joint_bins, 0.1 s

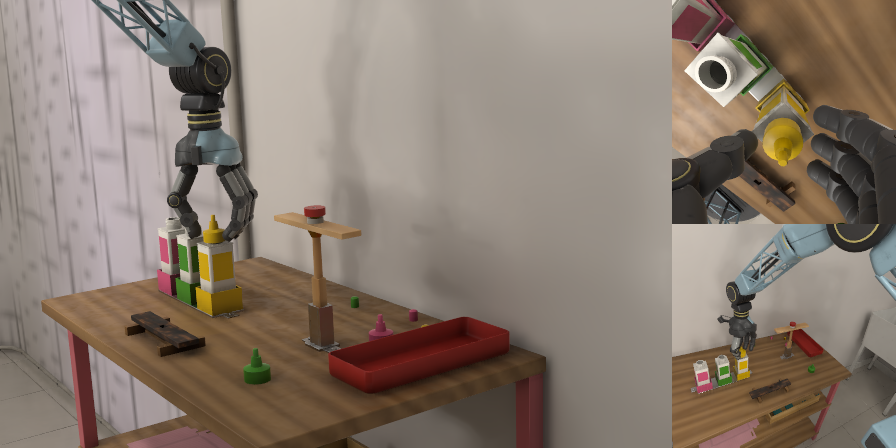R joints -43 49 -15 85 14 48 61, 702 423 161, 1 -1 -100, 79 -61 1, 51, tips 0 -38 176, 30 36 178, 0 37 180, -30 36 178. Torso joints 582. Camera 165 -1229 516, 42 88 -21, 90 -44 -5

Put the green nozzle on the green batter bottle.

128 128 128 128 128 128 128 89 128 128 128 128 128 128 128 127 127 128 128 128 128
